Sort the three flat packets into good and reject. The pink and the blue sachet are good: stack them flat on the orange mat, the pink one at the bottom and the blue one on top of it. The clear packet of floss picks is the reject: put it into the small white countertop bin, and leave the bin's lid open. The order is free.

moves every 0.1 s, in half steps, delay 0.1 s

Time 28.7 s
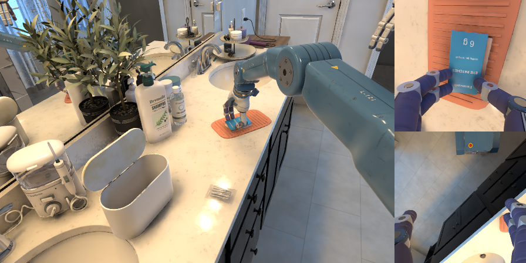C535 R634564439500600500406500465126t500425646i512574647m488574647e665489359 L522639460485594529549533419030t500528645i512480648m488482645e552551366

hold
L513530450t500494498i500509496m500498500
L515532450t500501500i500497499m500490501
L514530452t500509501i500485499m500482502
L514526452t500512501i500484500m500481502
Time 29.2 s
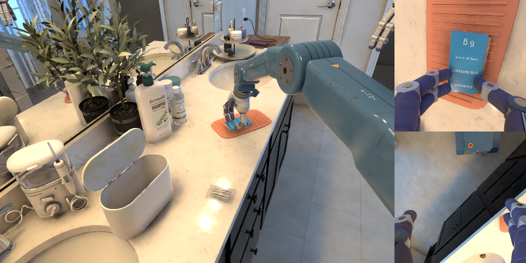C535 R634564439500600500406500465126t500425646i512574647m488574647e665489359 L523639459485594529549533419033t500528645i512479647m488477645e552550366

L512522453t500511501i500483500m500487501
L513516455t500506500
L510506454
L509492452493502499500
L503482442491506500500
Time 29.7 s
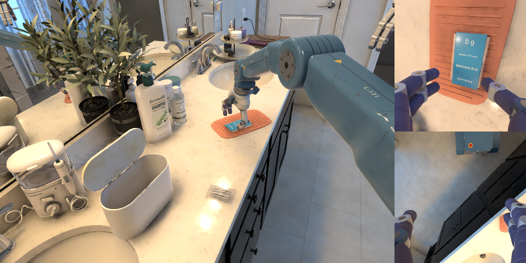C535 R634564439500600500406500465126t500425646i512574647m488574647e665489359 L522635459485594529548533419062t500540646i512461647m488461647e552547365

L496474427491512500500
L489476406489520500500
L484490380484530503500
L479500363479540503500
L477502364477546503500
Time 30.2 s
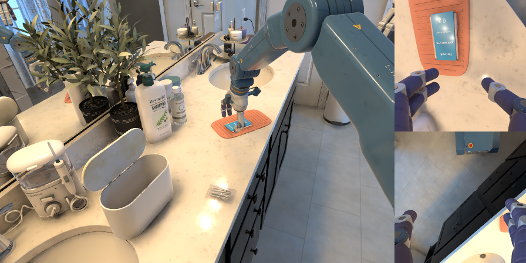C535 R634564439500600499406500465126t500425646i512574647m488574647e665489359 L519628439488596525532528409063t500541645i512461647m488461647e551527358

L472498368479550503500
L472498368478552501500
L472498368478550499500
L470498364478550499500
L470500369482546499500
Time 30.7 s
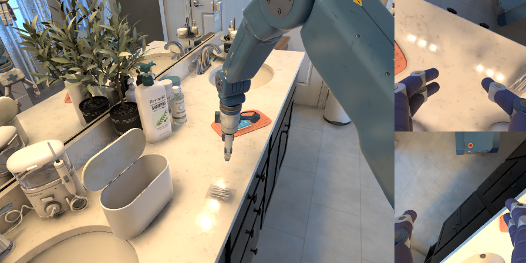C535 R634564439500600499406500465126t500425646i512574647m488574647e665489359 L514629408495599513492513401063t500541645i512461647m488461647e539512342

L471504375484540498500
L474514391487530499500
L477526409489520500500
L483534437492512501500
L487534462
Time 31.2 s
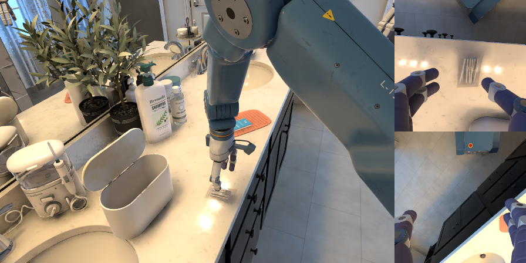C535 R634564439500600500406500465126t500425646i512574647m488574647e665489359 L508633379501600503459503409063t500541645i512461647m488461647e520510323

L493524479496500502500
L496512486
hold
L498496490
hold
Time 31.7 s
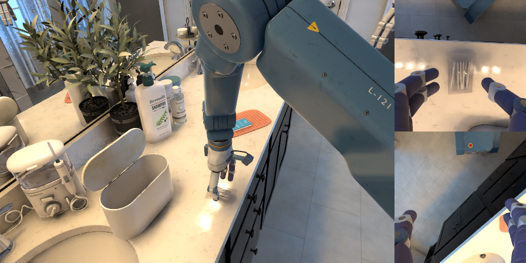C535 R634564439500600500406500465126t500425646i512574647m488574647e665489359 L507637376501600501458501409063t500541645i512461647m488461647e517513322

L498504490
L496518491500496500500
L496528491
L497532488
L498524490
